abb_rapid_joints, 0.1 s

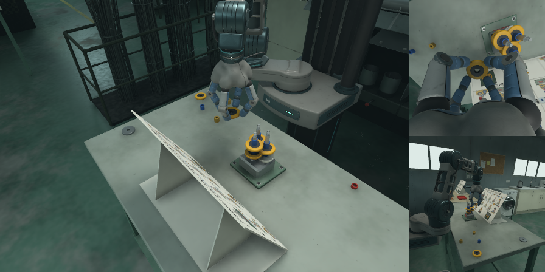R joints 54 -91 13 92 1 75 9, 462 95 1034, 0 0 -100, 88 47 0, 48, tips 0 -33 157, 34 0 157, 0 34 157, -33 0 157. Torso joints 574. Base. Camera 894 598 1503, -41 -64 -65, -80 59 -6
MoveAbsJ [53.6,-90.9,12.8,92.0,0.6,75.1,8.9], vmax, fine, tool0;
g_MoveTo 47.8;
Set_thumb [0.0,-32.6,156.8];
Set_index [33.9,0.0,157.0];
Set_middle [0.0,34.1,157.0];
Set_ring [-32.9,0.0,157.1];
Set_torso [574.0];
Set_base [0.0,0.0,0.0];

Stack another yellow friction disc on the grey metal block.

MoveAbsJ [49.6,-91.2,13.2,90.0,0.2,76.7,12.5], vmax, fine, tool0;
g_MoveTo 32.8;
Set_thumb [0.0,-29.6,156.0];
Set_index [30.5,0.0,156.0];
Set_middle [0.0,29.8,155.6];
Set_ring [-28.5,0.0,155.8];
Set_base [0.1,0.0,0.0];
